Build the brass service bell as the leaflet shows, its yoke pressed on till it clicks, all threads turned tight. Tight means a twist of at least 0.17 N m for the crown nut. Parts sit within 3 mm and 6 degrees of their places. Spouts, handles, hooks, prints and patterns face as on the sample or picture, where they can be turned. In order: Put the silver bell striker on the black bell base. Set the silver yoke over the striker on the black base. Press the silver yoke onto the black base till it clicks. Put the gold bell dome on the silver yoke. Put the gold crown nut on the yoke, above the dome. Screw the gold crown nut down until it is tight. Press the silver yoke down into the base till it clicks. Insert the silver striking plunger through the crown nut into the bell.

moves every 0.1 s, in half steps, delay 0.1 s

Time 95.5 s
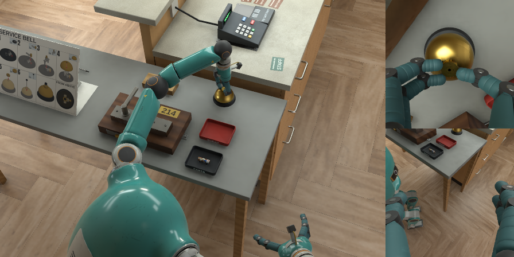C551 R552813400481556581595489530126t500425646i512574647m488574647e535840317 L518868589501600500519500402015t500517629i512483630m488488630e452829560

L501516503501584503500
L501516503502584501500
L501514503502582501500
L501514503499582502500
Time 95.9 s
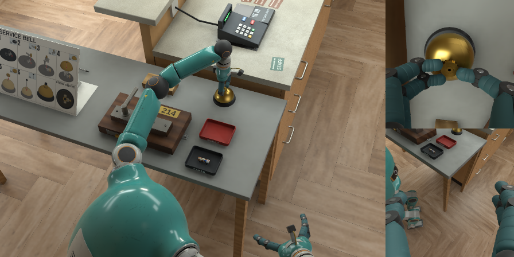C551 R552813400481556581595489530126t500425646i512574647m488574647e535840317 L518868590501600500459501409015t500517629i512483630m488487630e453830560

L502514501499582502500
L502514501502576501500i500524484m500520487
L502514501502550501500
hold
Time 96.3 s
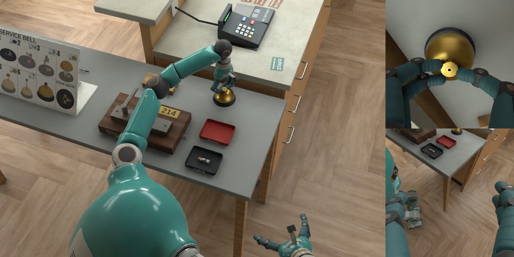C551 R552813400481556581595489530126t500425646i512574647m488574647e535840317 L518868590501600500417501444015t500517629i512482630m488488630e453830560

hold
L503514499499502502500m500517489
hold
hold
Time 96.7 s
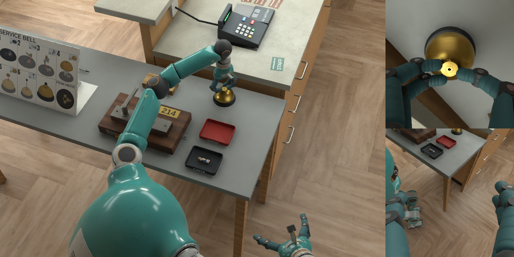C551 R552813400481556581595489530126t500425646i512574647m488574647e535840317 L518868590501600500416501447014t500517629i512482630m488489630e453830560

L502502501500500500500
hold
hold
hold
L500500500500500500500
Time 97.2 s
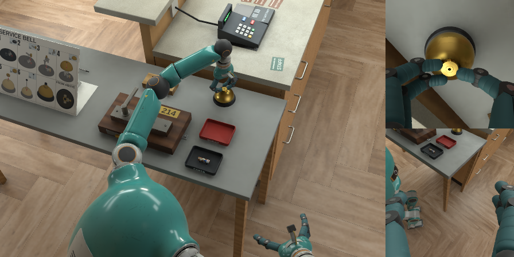C551 R552813400481556581595489530126t500425646i512574647m488574647e535840317 L518868591501600499416500446014t500517630i512483631m488490630e453830560

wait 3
L500502500t500476482m500516490
L501508498500498500500t500488492i500513493m500508495
L501514498502494501500t500501500i500501500m500501500
L501514498501476503500t500502500i500499500m500498500
L501512498499454502500t500503500i500497500m500497500
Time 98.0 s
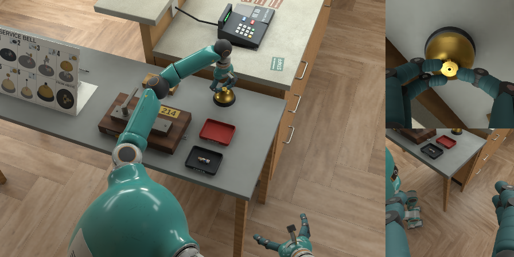C551 R552813400481556581595489530126t500425646i512574647m488574647e535840317 L518868591501600500418501442015t500518629i512482631m488490630e453830560

L502508496498426499500t500504500i500496500m500495500
L499506497500404500500t500504501i500494501m500491501
L499504497499396502500t500502501m500491501
L498502499497394501500m500492501
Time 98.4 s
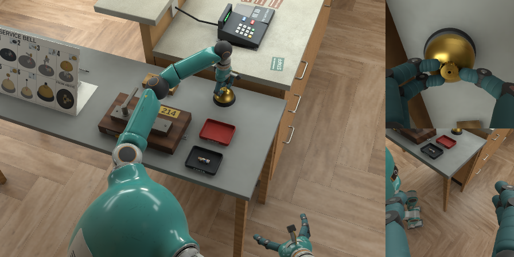C551 R552813400481556581595489530126t500425646i512574647m488574647e535840317 L518869590500600500464500407025t500522629i512478631m488484629e453830560

L499502497498392499500t500499500i500501500m500494501
L499502497500394500500t500498500m500499501
L501500498499394502500t500497500m500501500
L503500499497394501500t500493497i500505498m500506498
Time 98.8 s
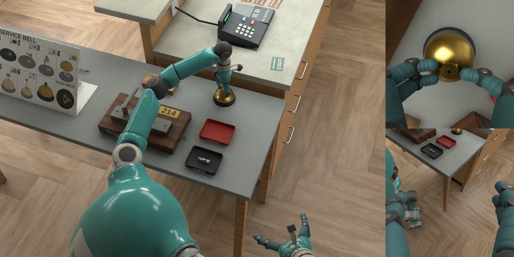C551 R552813400481556581595489530126t500425646i512574647m488574647e535840317 L518869589500600500541500409027t500522629i512477631m488478631e453831560

L503500499500394500500t500489495i500508496m500509496
L501500498500394500500t500488493i500510495m500510495
L500500500500392500500t500492496i500505498m500505498
L502498501498394499500t500495498i500504499m500500501
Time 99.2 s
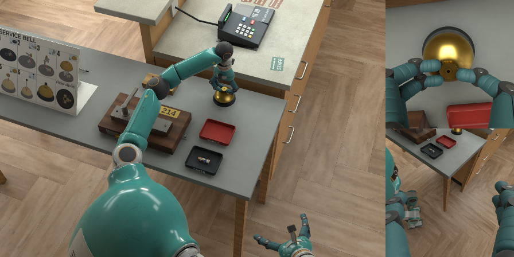C551 R553813400481556581595489530126t500425646i512574647m488574647e535840317 L519869589500600500597500475016t500516628i512480629m488487627e453831560

L502498501498394499500t500499500i500501500m500496503
L502498501497400501500t500501501i500501500m500496502
L500500500499436502500t500501501i500501500m500496502
Lt500501501m500497501
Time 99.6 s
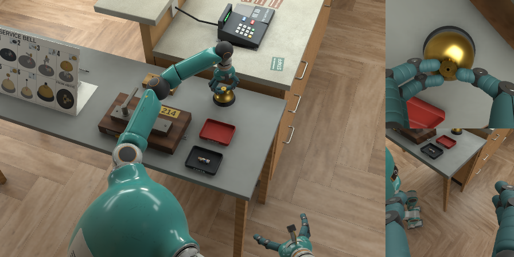C551 R552813400481556581595489530126t500425646i512574647m488574647e535840317 L519869589500600499593500538018t500517628i512480630m488484629e454831560

Lt500499500i500502500m500499501
Lt500499500
L499500502i500501500
L497498505
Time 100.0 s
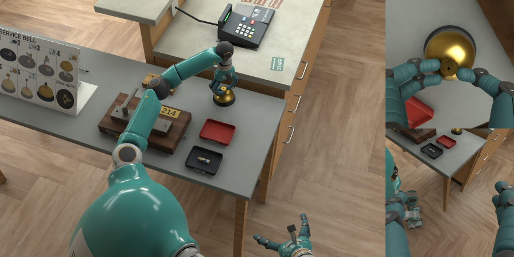C551 R552813400481556581595489530126t500425646i512574647m488574647e535840317 L519869589500600500591500541019t500517629i512480630m488482630e454831560

L495496506
hold
hold
L499500502t500499500
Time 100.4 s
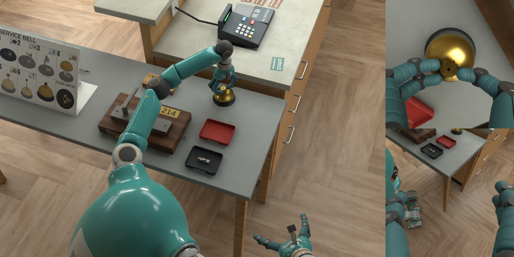C551 R552813400481556581595489530126t500425646i512574647m488574647e535840317 L519868590500600500591500541020t500518629i512480630m488482630e454831560

hold
hold
L497500501
L496500500
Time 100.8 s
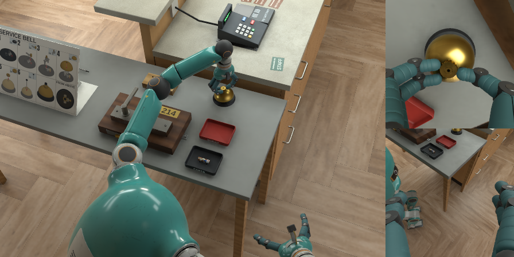C551 R552813400481556581595489530126t500425646i512574647m488574647e535840317 L519868590500600500591500541020t500518630i512480630m488482630e454831560

Lt500500499
hold
hold
Lt500502500m500498500
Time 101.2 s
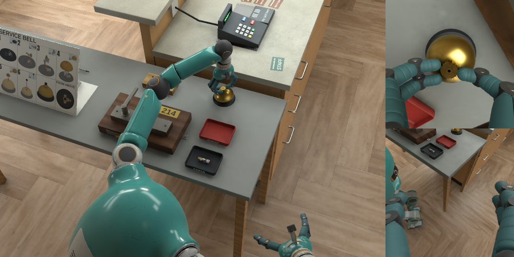C551 R552813400481556581595489530126t500425646i512574647m488574647e535840317 L518868590500600500591500541021t500519629i512480630m488482630e453831560

L500504500t500503500
L500508500
L500510500
L500512500
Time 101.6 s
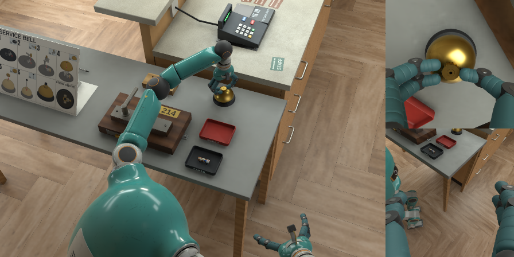C551 R552813400481556581595489530126t500425646i512574647m488574647e535840317 L518869590500600500591500541024t500521628i512480630m488480630e453831560

L498514499
L497518501t500500502i500500501
L499520502m500500501
L499524502t500501503
